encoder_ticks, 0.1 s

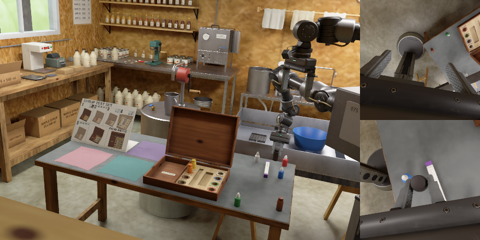R joints -3 100 -118 105 54 22 -135, 60 -565 134, 43 38 -82, 67 -75 0, 29. L joints 159 -17 -138 70 -17 84 -152, 452 -70 654, 0 0 -100, 0 -100 0, 110. Torso joints 859. Base. Camera 1311 874 924, -38 -87 -32, -92 38 6
2014,3181,710,3240,2666,2304,518,29,3861,1855,476,2844,1855,2999,313,110,859,0,0,2048

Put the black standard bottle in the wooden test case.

2038,3210,780,3310,2595,2238,562,27,3861,1855,477,2844,1855,2999,314,110,859,0,0,2048
